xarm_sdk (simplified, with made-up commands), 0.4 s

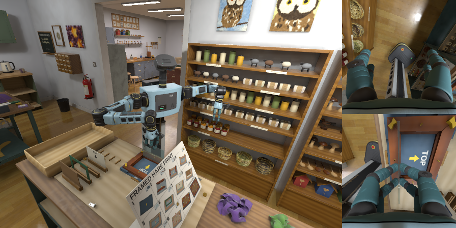R 351 -241 154, -3 6 -100, 44 -90 -7, 0, tips 19 -6 130, 19 6 131, -19 6 131, -19 -7 130. L 318 369 215, 0 0 -100, 67 -74 0, 112, tips 19 66 131, 19 -66 131, -19 -66 131, -19 66 131. Base. Camera 1117 -620 787, -75 50 -42, 54 84 4
right.set_servo_cartesian([350.7, -241.4, 154.0, -176.1, 0.1, 25.9])
right.set_gripper_position(0)
right.move_thumb(18.6, -6.3, 130.2)
right.move_index(18.6, 6.2, 130.9)
right.move_middle(-18.6, 6.1, 130.5)
right.move_ring(-18.6, -6.5, 130.3)
left.set_servo_cartesian([318.2, 369.1, 215.3, 180.0, 0.2, 42.1])
left.set_gripper_position(850)
left.move_thumb(18.6, 66.1, 131.0)
left.move_index(18.6, -66.1, 131.0)
left.move_middle(-18.6, -66.1, 131.0)
left.move_ring(-18.6, 66.1, 131.0)
base.move(0.0, 0.0, 0.0)

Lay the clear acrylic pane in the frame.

right.set_servo_cartesian([360.2, -262.7, 146.6, -162.1, 0.2, 25.8])
right.move_thumb(18.6, 8.7, 122.2)
right.move_index(18.6, -18.9, 115.4)
right.move_middle(-18.6, -16.5, 116.3)
right.move_ring(-18.6, 16.3, 116.1)
left.set_servo_cartesian([318.0, 368.8, 215.5, 180.0, 0.1, 42.1])
